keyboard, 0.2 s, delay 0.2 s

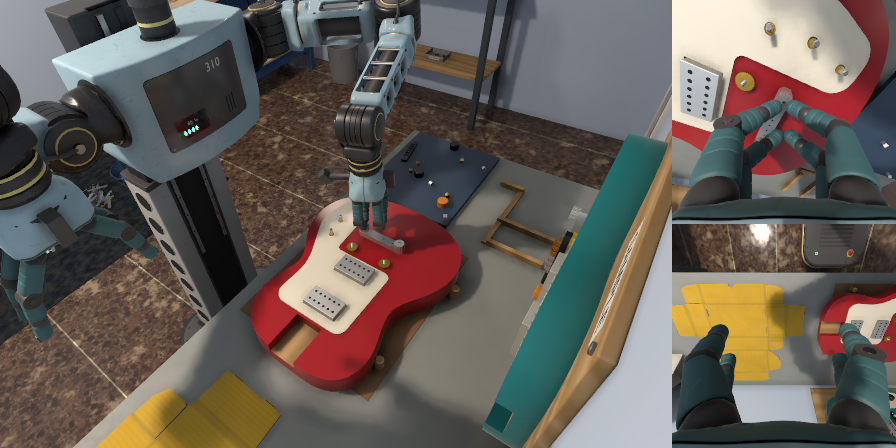R -305 363 297, 0 100 0, 60 0 80, 112, tips 19 -66 131, 19 66 131, -19 66 131, -19 -66 131. L 30 602 606, 8 100 -2, 21 0 98, 3, tips 19 9 130, 19 -10 131, -19 -8 129, -19 7 130. Base. Camera 684, -5 71 71, 100 7 0

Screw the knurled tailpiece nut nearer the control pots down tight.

L> r1 w5 q17 z12
